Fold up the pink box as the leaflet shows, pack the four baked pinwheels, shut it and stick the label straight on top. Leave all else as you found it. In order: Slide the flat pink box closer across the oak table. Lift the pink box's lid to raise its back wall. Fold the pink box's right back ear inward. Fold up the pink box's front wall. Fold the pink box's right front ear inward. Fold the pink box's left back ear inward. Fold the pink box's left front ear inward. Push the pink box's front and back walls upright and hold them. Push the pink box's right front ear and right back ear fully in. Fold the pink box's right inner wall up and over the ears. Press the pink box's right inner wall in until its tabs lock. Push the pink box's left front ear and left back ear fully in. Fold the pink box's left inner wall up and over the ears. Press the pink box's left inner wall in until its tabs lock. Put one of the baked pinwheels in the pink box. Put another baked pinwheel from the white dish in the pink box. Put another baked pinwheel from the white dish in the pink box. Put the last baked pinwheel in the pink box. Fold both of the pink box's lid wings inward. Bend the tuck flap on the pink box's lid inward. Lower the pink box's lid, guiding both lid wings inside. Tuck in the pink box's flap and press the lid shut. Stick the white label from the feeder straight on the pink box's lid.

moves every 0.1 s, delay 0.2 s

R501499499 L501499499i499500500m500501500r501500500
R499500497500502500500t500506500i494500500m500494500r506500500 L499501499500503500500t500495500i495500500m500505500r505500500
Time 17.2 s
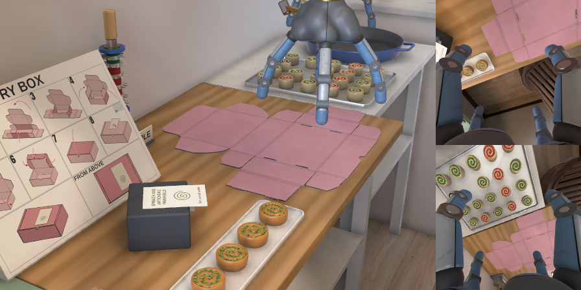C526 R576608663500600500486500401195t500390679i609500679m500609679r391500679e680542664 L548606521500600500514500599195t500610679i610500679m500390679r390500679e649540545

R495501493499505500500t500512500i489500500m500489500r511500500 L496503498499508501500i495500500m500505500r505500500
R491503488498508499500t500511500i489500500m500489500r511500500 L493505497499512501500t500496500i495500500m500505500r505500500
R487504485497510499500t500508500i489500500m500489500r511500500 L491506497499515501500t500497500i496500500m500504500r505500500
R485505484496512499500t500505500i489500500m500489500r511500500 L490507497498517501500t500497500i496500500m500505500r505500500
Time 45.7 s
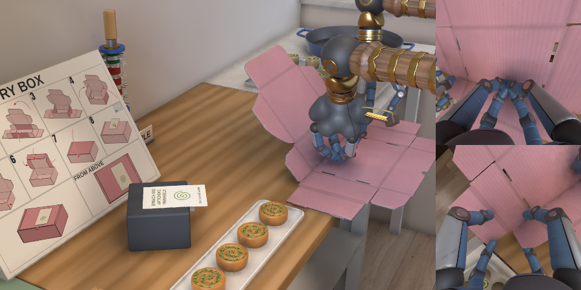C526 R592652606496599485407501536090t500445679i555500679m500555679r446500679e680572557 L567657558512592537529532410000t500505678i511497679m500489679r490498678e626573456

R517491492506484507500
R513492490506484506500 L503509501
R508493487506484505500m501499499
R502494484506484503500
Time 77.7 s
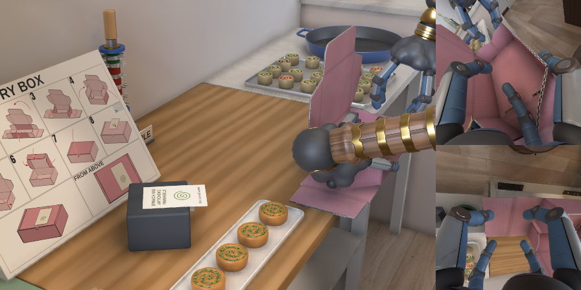C526 R612646608465594499416468457090t500446679i555500679m500555679r445500679e715572544 L571654548541546579589499454150t500594681i559500679m504424679r506500668e624573451

R514493504515491507500
R513495504515491507500
R514498502515491507500
R514501499515491506500
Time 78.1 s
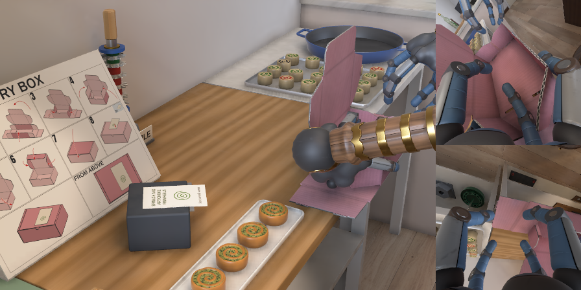C526 R617644610455588514426472438090t500446679i555500679m500555679r445500679e730568540 L571654548541546579589499454150t500594681i559500679m504424679r506500668e624573451

R515504497515491506500
R516508496516492505500
R516512495516492504500
R513516495515492504500
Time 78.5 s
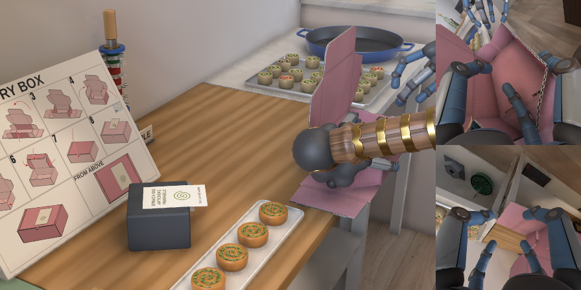C526 R623645610447581525436482425090t500446679i555500679m500555679r445500679e744562536 L571654548541546579589499454150t500594681i559500679m504424679r506500668e624573451

R509520496512494505500
R504521497508496504500
R500520498505498503500
R498512499
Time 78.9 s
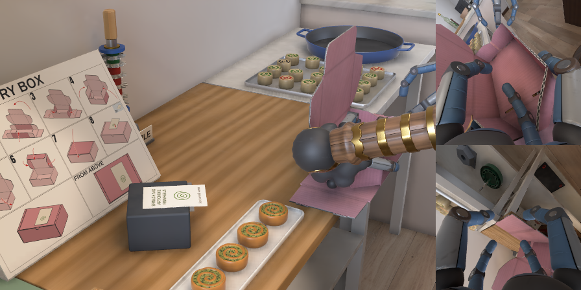C526 R626653609440572534445492417090t500446679i555500679m500555679r445500679e750559536 L571654548541546579589499454150t500594681i559500679m504424679r506500668e624573451

hold
R501500499500500500500
hold
hold
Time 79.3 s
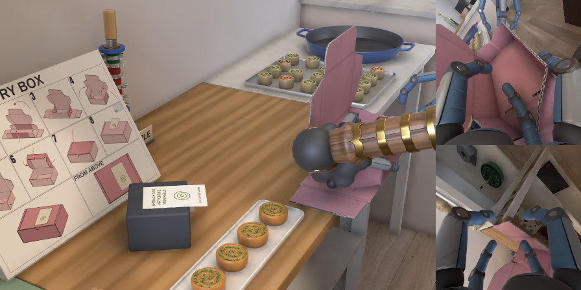C526 R626656609438570535445493417090t500446679i555500679m500555679r445500679e749560536 L571654548541546579589499454150t500594681i559500679m504424679r506500668e624573451

R494499503501500501500
R487499507
R482499509501500502500
R480497510501500503500
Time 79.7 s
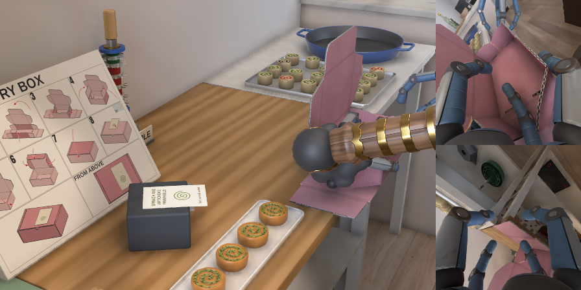C526 R623656610438570535445493417090t500446679i555500679m500555679r445500679e747561537 L571654548541546579589499454150t500594681i559500679m504424679r506500668e624573451

R487490508500500503500
R494481505498500503500
R499473501495500504500e512494507
R500466499492500505500
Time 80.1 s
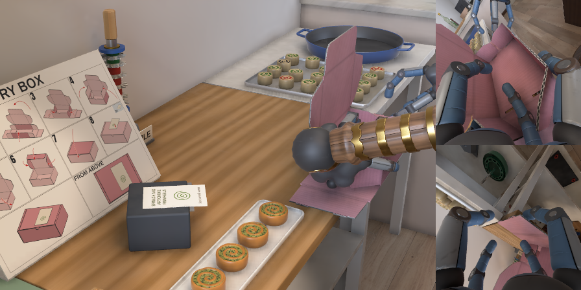C526 R617652614435567535446490417090t500446679i555500679m500555679r445500679e745562541 L571654548541546579589499454150t500594681i559500679m504425679r506500668e624573451

R499464496490500504500
R497465493489501504500
R494469490487502504500
R491473487485503502500i499501500
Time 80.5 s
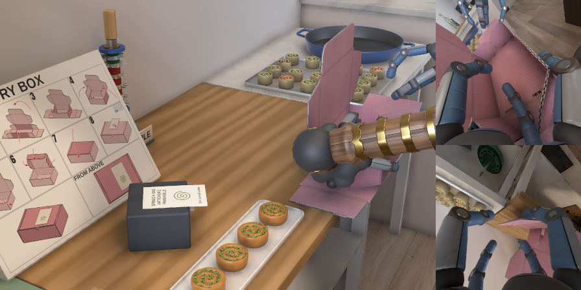C526 R616635612430567525446473421090t500446679i555499679m500555679r445500679e751559545 L571654548541546579589500454151t500594681i559500679m505424678r506500668e624573451

R488478486484504500500i499502500
R487483486483505499500
R488488486483506499500
R488492485484507498500i499503500
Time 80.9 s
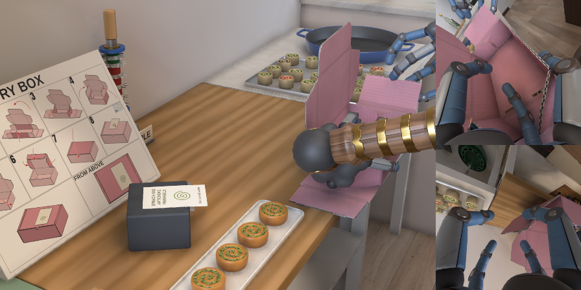C526 R612627606431572512441455434090t500446679i555499679m500555679r445500679e749560545 L571654548541545579589500454151t500594681i559500679m505424678r506500668e624573451

R488495485484508498500i498503500
R488497485485509498500
R490499487487507497500
R493499490490505498500
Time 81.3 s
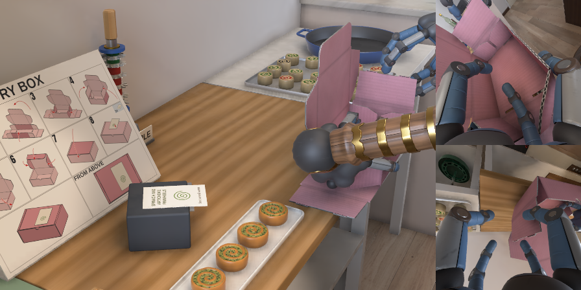C526 R607625600434575505433444451090t500446679i554500679m500555679r445500679e742563543 L571654548541546579589500454151t500594681i559500679m505424678r506500668e624573451

R496500494494503499500i500501500
hold
Ri501501500
hold
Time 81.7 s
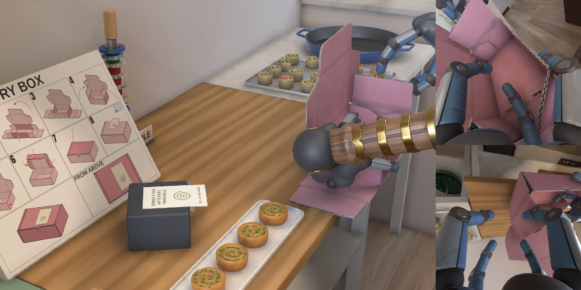C526 R605625597436577500430441460090t500446679i554501679m500555679r445500679e739565543 L571654548541546579589500454151t500594681i559500679m505424678r506500668e624573451

Rt500503500i497500500m500497500r503500500
R499501499498500497500t500509500i491500500m500491500r509500500
R498503498496500494500t500513500i488500500m500488500r512500500
R496504498494501492500t500513500i488500500m500487500r512500500
R496505498493501490500t500511500i489500500m500487500r512500500
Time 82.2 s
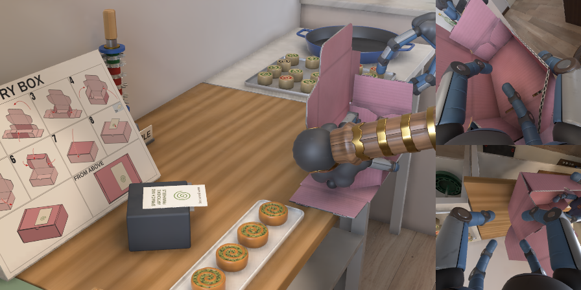C526 R605626597438578499428442461078t500452679i548500679m500550679r451500679e736566544 L571654548541546579589500454150t500594681i559500679m505424678r506500668e624573451

R496505498493500489500t500506498i491500497m500491497r509500497
R495505498492500489500t500514494i480500492m500480492r520500492
R495505498492501489500t500520491i472500487m500473487r528500487
R495505498492501489500t500515494i480501491m500480491r520500491
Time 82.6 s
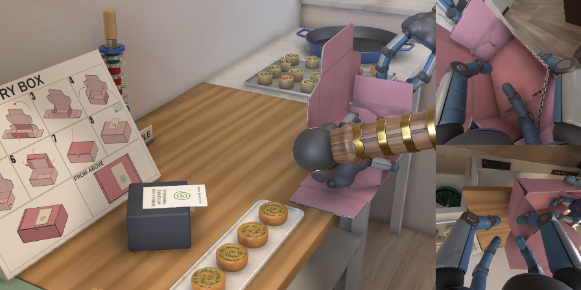C526 R604629596450586490420449467050t500465678i534500677m500535677r465500677e724570547 L571654548541546579589500454150t500594681i559500679m505424678r506500668e624573451

R496506498492500489500t500505499i493501498m500493498r508500498
R495506498492500489500t500484508i525501513m500520511r480500511
R495506498493500488500i531501514
R495506497493500489500i530500511m500516507r483500507
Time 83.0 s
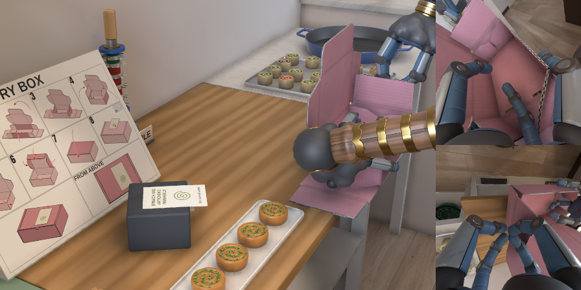C526 R602631595464591479413459474014t500481672i514500669m500515669r486500669e710573550 L571654548541546579589500454150t500594681i559500679m505424678r506500668e624573451

R495505496493500490500i519500504
R495505495494500491500
R493506489496500495500i506501501
R491507483497500499500i503501501
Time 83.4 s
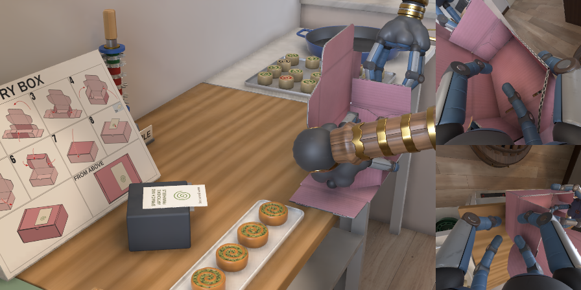C526 R600634594478592469407470478049t500465679i543499681m500534679r466500679e696574552 L571654548541546579589500454150t500594681i559500679m505425678r506500668e624573451

R491508482i503504501
R491510484499500501500i504505501
R493514488i502505501
R496517493500501501500i501504501
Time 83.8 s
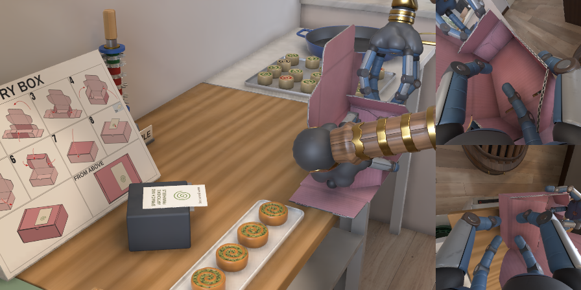C526 R596638588480591465406472479049t500465679i541499680m500534679r465500679e695574552 L571654548541546579589500454150t500594681i559500679m505425679r506500668e624573451

R499518496i499503500
R501519498i495499499m500503501
R501517499i494498498
R500514499i495498498
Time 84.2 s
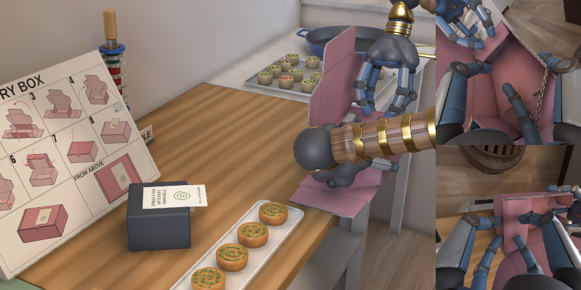C526 R595644586479591464406471480048t500465679i541503681m500533678r465500679e695574552 L571654548540546579589500454150t500594681i559500679m505425679r506500668e624573451

R500508499i497499499
Ri497499500r501501500
Ri497499500
Ri497498499m497499500
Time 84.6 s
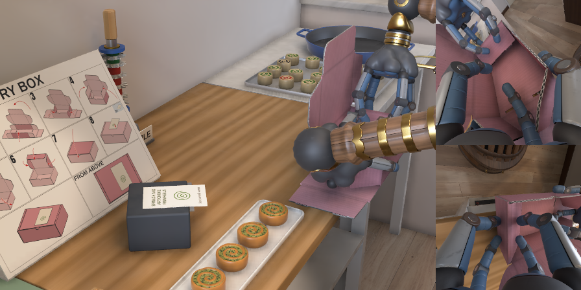C526 R595649585479591464406471480051t500465679i537501679m501536679r464499679e695574552 L571654548540546579589500454150t500594681i559500679m505425679r506500668e624573451

hold
Rr502502499 L501503499502501499500m491492500r491500505
Ri497498498m497498500 L501500499501500500500m491489500r490500506
L499496494500500500500m491488499r490500506
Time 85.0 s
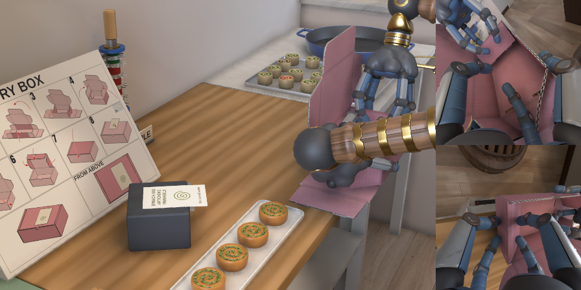C526 R595649585479591464406471480051t500465679i536501679m501536679r464499679e695574552 L571654548540547579589500454150t500594681i559500679m505424679r506500668e624573451

Rt500500499i496498499 L495494485500502500500m499498500r490500506
L492493477500503500500m503504500r492501504
L490492473499503500500r500500499
Rm497499500r502502500 L489493470498503501500m503504500r504500497
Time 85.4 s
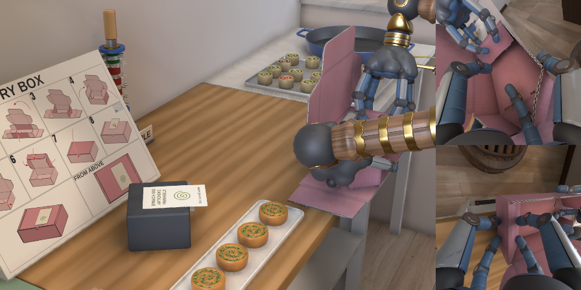C526 R595649585479591464406471480050t500465678i535500679m500535679r465500679e695574552 L568652542541549577588500453155t500591682i559500679m497416679r494500675e625573448

L485493467497503502500m502505500r505500497
L484492467496503504500m501503500
Rt500500501m497498499r503502499 L486488471497503506500m500501500r502500499
L491484477498505509500
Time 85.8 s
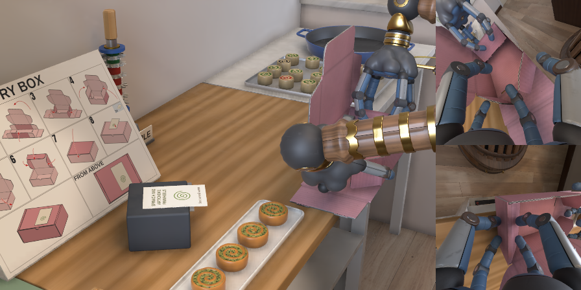C526 R595649585479591465406471480051t500465678i535500679m500535679r465500679e695574552 L563650530543552574586501449151t500591682i559500679m500421679r498500673e624573447

L498481485500508512500m500499500
L501480491502509512500
L502483493503508510500
L502488495502505507500
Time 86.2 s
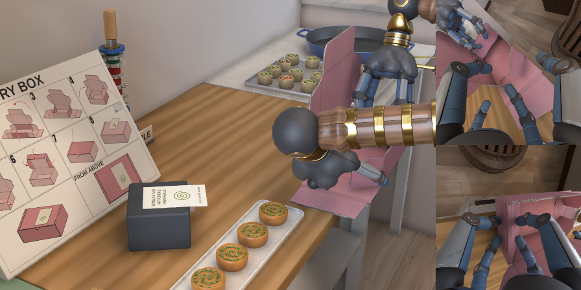C526 R595649585479591465406471480050t500465679i534500679m500535679r465500679e695574552 L560642521540560569579515441151t500591682i559500679m500421679r499500672e627574441

Rm498498499 L501494498
hold
Rr504502499
Ri498499499m498497499
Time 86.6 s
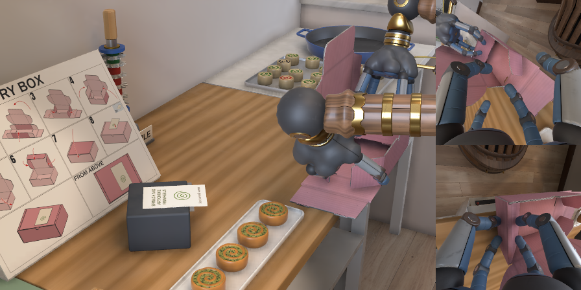C526 R595649585479591465406471480050t500465679i534500679m500535679r465500679e695574552 L560639520539562568575521437151t500591682i559500679m500420679r499500672e629574439

Lt500475501i494500502m500513500r495500504
Lt500481503m500505503
Lt500493504m500505503r495500504
Lt500492504i494500502m500505503r495500504
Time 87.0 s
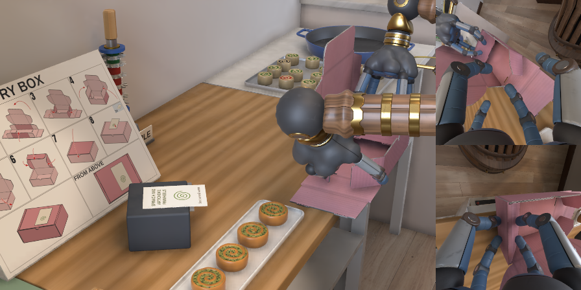C526 R595649585479591465406471480050t500465679i535500679m500535679r465500679e695574552 L560639520540562568575520438131t500577683i557500680m500426679r496500674e629574440

Rr504501498 Lt500491503i494500502m500505503
Lt500485502i494500502m500505503
Rm498497498 Lt500484500i494500501m500505502
Lt500483499i494500501m500506502
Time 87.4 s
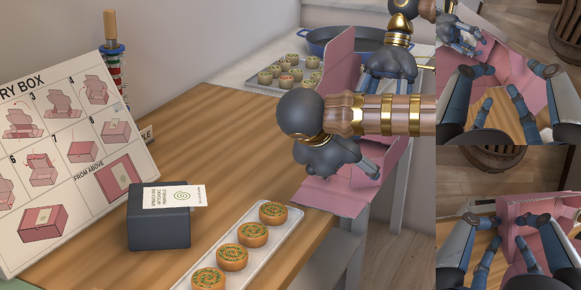C526 R595649585479591465406471480050t500465679i535500679m500535679r465500679e695574552 L560639520540562568575520438113t500564688i549500683m500431684r491500679e629574440

Lt500483499i494500501m500506502
Rm498497499 Lt500485499i494500501m500506502
Lt500485498i494500501m500506502
Rt500500499 Lt500484497i494500501m500506502
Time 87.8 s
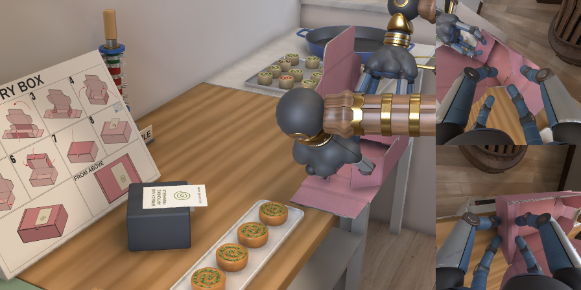C526 R595649585479591465406471480050t500465679i535500679m500535678r465500679e695574552 L560639520540562568575520438088t500544688i543500684m500437686r491500679e629574440

Ri499499499 Lt500484496i494500500m500506501
Rr504502499 L502499502501502502500t500482495i494500501m500507501
Rt500501500 L505498508503504504500t500483494i494500500m500509500
Ri497500499m499497499r504501499 L508496514504506507500t500489496i494500500m500509500
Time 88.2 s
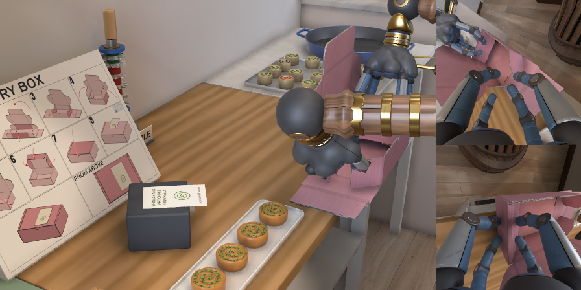C526 R595649585479591465406471480050t500465678i535500678m500535678r465500679e695574552 L560639520540562568574522437056t500521683i536500685m500445688r491500679e629574440

Rt500504498i493500497m500493497r508500497 L510495519505509510500i492500499m500510499
Rt500505498i491500497m500491497r509500497 L510495522507510511500i492500499m500510499
Rt500504499i493500498m500493498r508500497 L511495522507510511500i491500498m500510499e498500498
Rm499495498 L511494522507510512500i490500497m500510499
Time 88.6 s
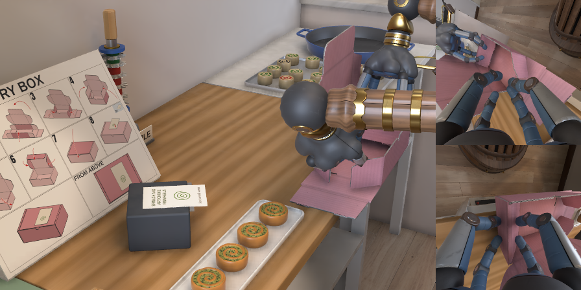C526 R595649585479591465406471480046t500467677i532501677m501533678r467499678e695574552 L563637528540562568562536431036t500512680i527500685m500456687r491498679e629574439

Rt500501500i497499499m499497499r503501498 L511494523507511512500i490500497m500510498
Rt500499500i499499500m499499500r501502500 L511497522506509510500i490500497m500511498
Ri500499500m499500500r500502500 L513501524504507508500i491500497m500511497
Rt500498500i501499500m499501500r499502500 L515505526502504506500m500510497
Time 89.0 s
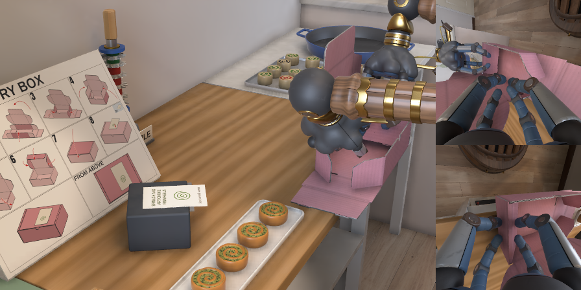C526 R595649586479591465406471480044t500468678i531501677m501532678r469498678e695574552 L568636538540562568544552427024t500512680i516500681m500469686r491498679e629574439

Ri501499500m499501500r498502500 L516510528m500510497
Ri501499500m499501500 L517513528499500501500m500510497
Rt500501500i498499499m499498499r502501499 L517514528499500501500m500509497
Rt500504499i494499498m499494498r507501498 L516515526m500509497
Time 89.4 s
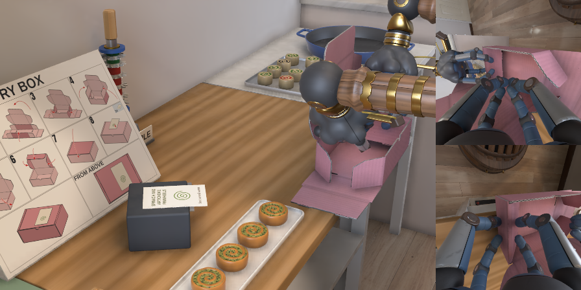C526 R595649585479591465406471480047t500466678i533501678m501533678r467499678e695574552 L575640550540563567538555426011t500512680i512500680m500481682r491498679e629574442

Rt500505498i493499497m499493497r508501497 L515517523501500500500
Ri494499498 L514518522502500499500
R501500499t500501500i496499499m498496499r505501499 L514518521502499499500
Ri498499499m498498499r503501499 L513517519
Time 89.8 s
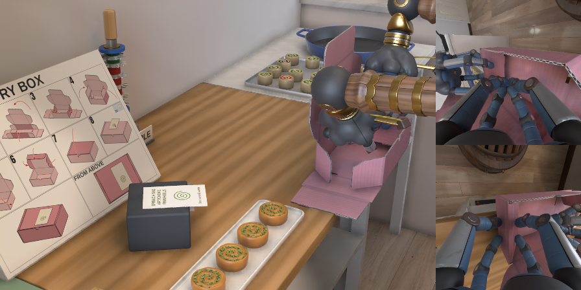C526 R595649586479591465406471480043t500468677i531501677m502531677r468499677e695574552 L580646560540563567538555426007t500512680i512500680m501486681r490499679e628574448

Rt500499500 L511514516502500500500
Rt500499500i500499500m499500500r501501499 L508510511
Rt500498501i501499501m499501501r500501500
Ri500499500m499500500 L501500500
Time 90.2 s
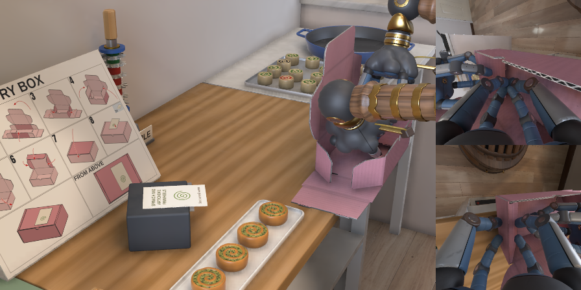C526 R595649586479591465406471480044t500468677i531501677m501531677r469499678e695574552 L586654568541560569539557427007t500512680i512500680m501486681r490499679e627573452

Rt500500501i499499500r501501500
hold
Rt500499500i500499500m498500500r500501500
Ri501499500m498501500
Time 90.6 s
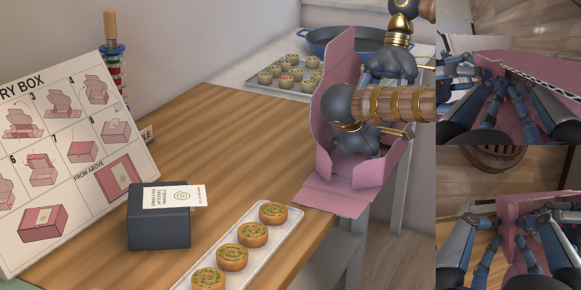C526 R595649586479591465406471480046t500467678i532501678m502532677r468499678e695574552 L586654569540560569539557427007t500512680i512500680m501486681r490499679e627573452

Rm498501501r499501501 L500499499
Rt500499500
Rt500501500i499499500m498499500r501501500 L500499499
hold
hold
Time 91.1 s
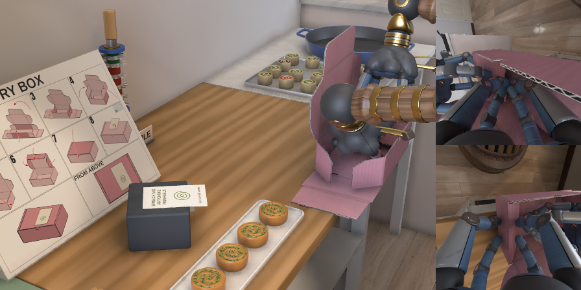C526 R595649585479591465406471480047t500466678i532501678m501533678r467499679e695574552 L586654569540560569539557427007t500512680i512500680m501486681r490499679e627573452

L503499504500499499500
Rt500499500i500498500m499500500r501501499 L507500509
R501498500499500501500i501499501r500501500 L509500513500499500500
R502495500496499502500m499501500 L509500513
R503489501492499505500i501499500m499500500 L508500510501500500500
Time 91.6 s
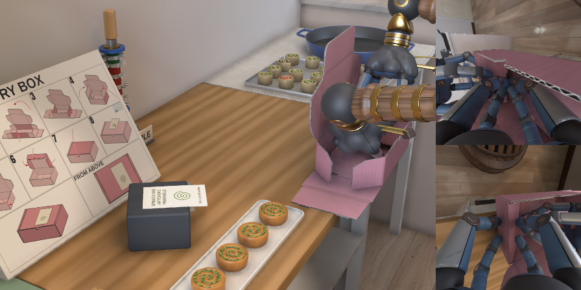C526 R595649586479591464407470480048t500465678i532501678m501533678r467499678e695574552 L588654573540560569540556428006t500512680i512500680m501487681r490499679e627573454

R504483502488499507500i500499500r502501499 L506500507502500499500m500504498
R504482503485499508500t500501500i499500500m500499500 L505499506502500499500
R503485503485500508500t500502499i498500499m500498499r504502498 L504499506502500499500
R501493499490500506500 L505499508
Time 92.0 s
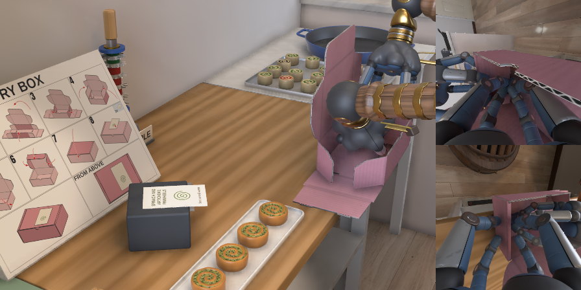C526 R596642587471581450410459485048t500465678i533500678m500533678r465498679e694574553 L590654576540558570541557429006t500513680i512500680m500487680r490500679e627573455

R498499495 L506499510m500503499
R496502491r504502498 L508498512i497499498m500503498
R495503488t500505499i496500499m500496499r508504498 L509497514i497496498m502503498
R494504488t500506498 L509497515i497492498m504502499
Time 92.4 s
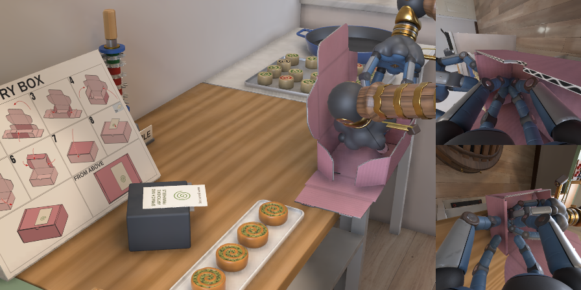C526 R597641587467576443412454489049t500463679i531500677m500532677r465496678e692574553 L591654579540558571541558429004t500514681i510503679m498490679r488502680e626573457

R495504489r508504498 L508498513i498491499m507501500
L506498509501500500500m508500501
L506497509i499491501m509498502
hold
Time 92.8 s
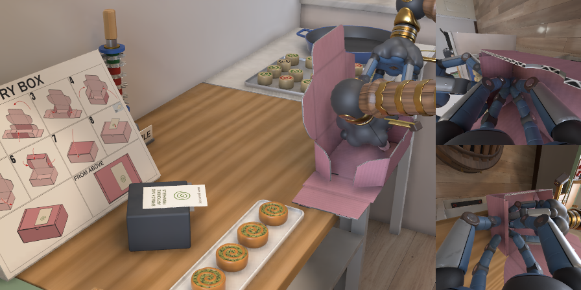C526 R596642586468576444412454488044t500464678i528500676m500528676r466496678e693574553 L593654581540558571541557429003t500514681i509503678m498492678r487503681e626573458

hold
L505501509
L505505509
L505510508
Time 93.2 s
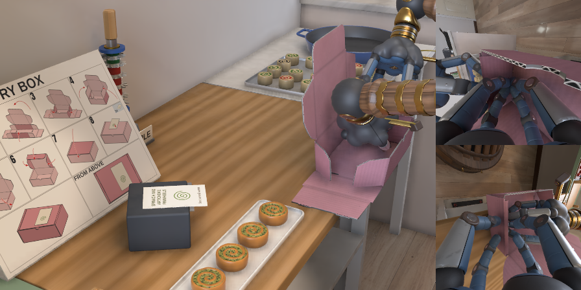C526 R596642586468577444412454488045t500464678i528500676m500528676r466495678e693574553 L593655581540558571541557429003t500515681i509503678m498492678r487503681e626573458

L506513507i501496500m501497501
R496500492 L505513505i502494500m502496501
R498499495498499500500 L503513502t500495498i502493501m502496502r504499498
R499497498500500499500 L501513500t500494497m503497502r505500497
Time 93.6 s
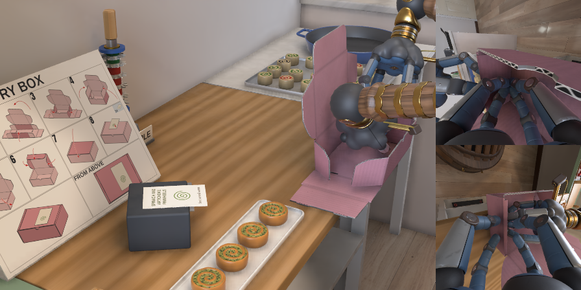C526 R596642586468577445412454488045t500463679i528500676m500528676r465493678e693574553 L593656581540557572542558430002t500512680i509501678m499490678r489500680e626572459

R501495501502500498500 L500512498i501496502m503502501r506503497
R502493504507500496500t500503499i501500500m500501500r506506498 L500511498t500497498i498499501m501506499r506506497
R503493505512500493500t500499501i502500501m500502501r503504499
R503494505514500492500t500497502i507500503m500507503r495501502
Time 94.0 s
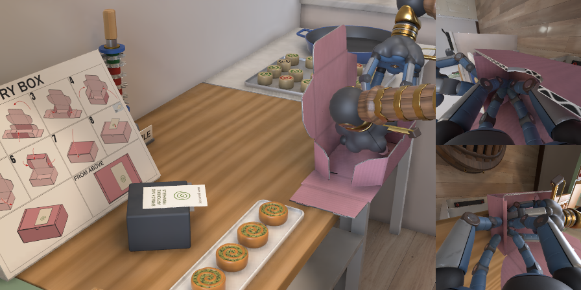C526 R597640587470579447411457486040t500469677i528500676m500528676r469497677e693574553 L592657581541556572541559430000t500507677i513497680m503487680r491495679e626572460

R503495505514500492500 Lt500506503i497502498m497503498r499508500
R503496504515500491500t500498501 Lt500508504r499509500
R502496504515500492500i502500500 Lt500511505r498509500
R502496503512500493500 Lt500513506r498509500
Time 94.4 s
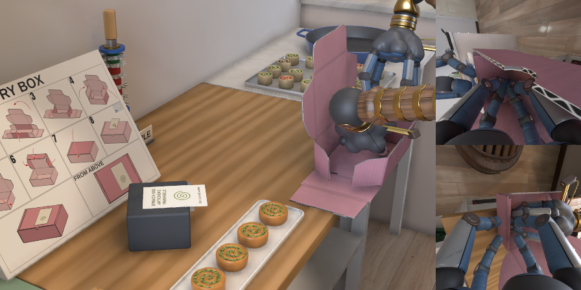C526 R599638590482593468406474478049t500466679i534500679m500534679r466500679e696574552 L592657581540557572541559430001t500507677i513499680m502487680r491496679e625572460

R502497502509500495500 Lt500515507r498509500
R501498502505500497500 Lt500517508
hold
R500500500
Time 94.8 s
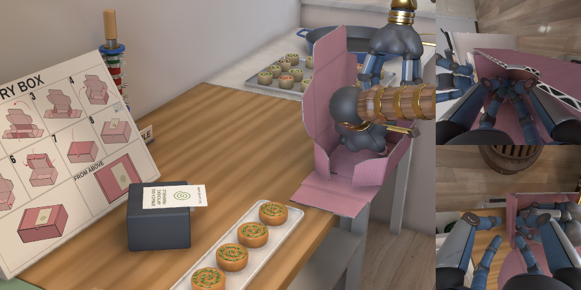C526 R599637591489598481404484475050t500465679i535500679m500535679r466500679e696574551 L592657581540557572541558430002t500508678i513499680m502487680r490497678e626572460

hold
hold
hold
R502502499500501500500
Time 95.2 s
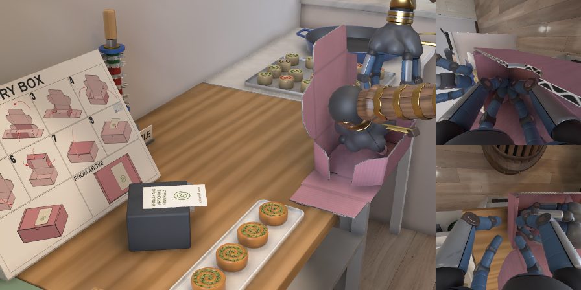C526 R599637592489598481404485475050t500465679i535500679m500535679r466500679e696574551 L592657581540557571541558430002t500509678i513499680m502487680r490497679e625572460

R504506499500502500500
R504509499
R502510500
R500510500
R501513500
